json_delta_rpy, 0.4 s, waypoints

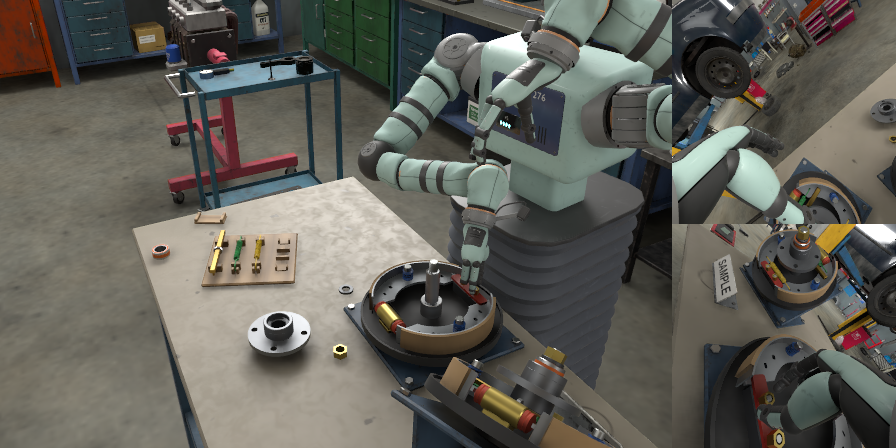R 305 118 91, 0 0 -100, 86 51 0, 12, tips 21 22 105, 18 56 106, 5 36 62. L 444 281 479, 0 1 -100, -100 0 0, 81, tips 13 10 103, 18 -89 104, 3 -90 105. Base. Camera 1031 804 814, -45 -73 -51, -84 54 -3

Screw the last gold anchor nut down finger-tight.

{"right": {"position": {"x": 1.8, "y": 2.3, "z": -8.2}, "rotation": {"roll": 0.0, "pitch": 0.0, "yaw": 19.9}, "thumb": {"thumb_x": 0.2, "thumb_y": -0.6, "thumb_z": -0.2}, "index": {"index_x": 0.0, "index_y": 0.1, "index_z": 0.0}, "middle": {"middle_x": 0.0, "middle_y": 0.0, "middle_z": 0.1}}, "left": {"position": {"x": 0.1, "y": -0.2, "z": 0.0}, "rotation": {"roll": 0.1, "pitch": 0.0, "yaw": 0.0}}, "base": {"forward": 0.1, "left": 0.1, "turn_left": 0.0}}
